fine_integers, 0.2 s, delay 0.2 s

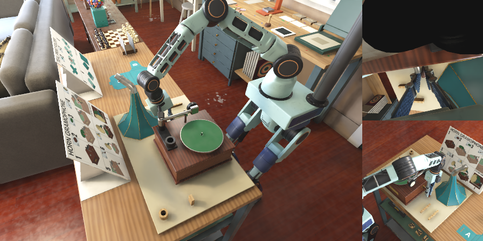R 495 -146 46, -29 -1 -96, 96 -1 -29, 15. Base. Camera 767 506 794, -32 -62 -72, -90 44 1
49462,-14572,4636,-20694,-20614,3206,1459,0,0,0

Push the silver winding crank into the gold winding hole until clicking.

50054,-14621,4631,-20672,-20599,3233,0,-13,0,-1
